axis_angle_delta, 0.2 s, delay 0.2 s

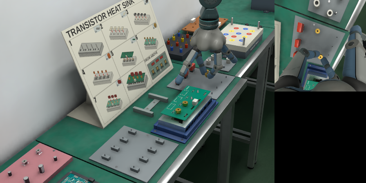R 450 63 54, 0 0 -100, -93 36 0, 11, tips 0 -15 157, 117 0 145, 0 15 157, -114 0 147. Camera -91 1048 659, 56 -65 -51, -78 -62 -6

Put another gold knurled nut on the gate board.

position: -2.2 8.5 4.2; rotation: 0.00 -0.01 1.00 13.7; gripper: 0.0; thumb: 0.0 0.3 -0.2; index: -0.7 0.0 0.5; middle: 0.0 -0.5 -0.3; ring: 0.4 0.0 0.3
